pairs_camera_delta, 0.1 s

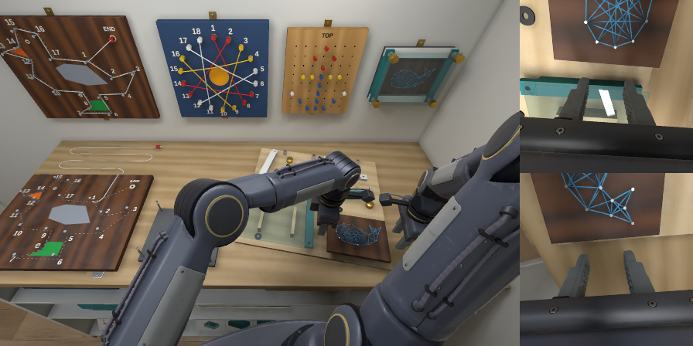R 387 180 701, 0 68 73, 19 -72 67, 40. L 177 147 724, 0 68 73, -19 72 -67, 40. Base. Head -16 47. Camera 703, 0 -68 -73

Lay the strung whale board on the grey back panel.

R: position x=+0 y=+0 z=+0 | L: position x=+0 y=+4 z=+4 rotation rx=+0.1 ry=+0.0 rz=-0.3
